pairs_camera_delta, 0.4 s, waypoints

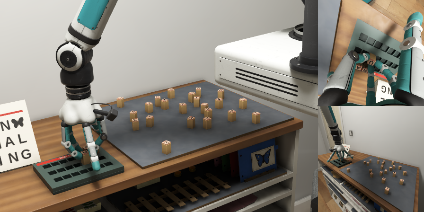R -186 114 1232, 4 93 36, -100 6 -5, 17, tips 0 -18 147, 109 -35 133, 10 13 147, -9 13 146, -107 -35 135. Base. Camera 1444, -4 -93 -36

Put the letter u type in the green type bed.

position x=+0 y=+9 z=+3 grip=-3 thumb thumb_x=+0 thumb_y=+1 thumb_z=-1 index index_x=+2 index_y=-1 index_z=-2 middle middle_x=-1 middle_y=-1 middle_z=-1 ring ring_x=+1 ring_y=-1 ring_z=+0 little little_x=-4 little_y=-1 little_z=-4 | base forward=+0 left=+0 turn_left=+0.0
